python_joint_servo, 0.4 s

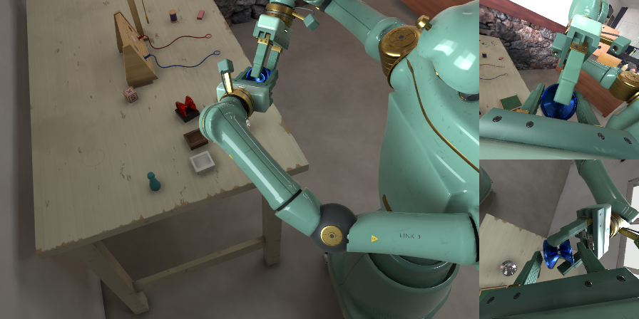R joints 80 78 -33 127 137 -89 119, 433 -245 317, 43 58 -69, 45 53 72, 68. L joints 87 -16 -49 55 145 -90 154, 436 -245 320, -54 -81 -21, -84 53 12, 55. Torso joints 255. Camera 575 435 926, -6 -59 -80, -98 18 -6
right.servo_j([1.397, 1.354, -0.577, 2.225, 2.383, -1.555, 2.069])
right.gripper.move(0.068)
left.servo_j([1.513, -0.277, -0.852, 0.963, 2.526, -1.572, 2.688])
left.gripper.move(0.055)
torso.move(0.255)

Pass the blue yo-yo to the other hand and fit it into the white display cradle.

right.servo_j([1.390, 1.344, -0.583, 2.233, 2.360, -1.543, 2.074])
left.gripper.move(0.040)
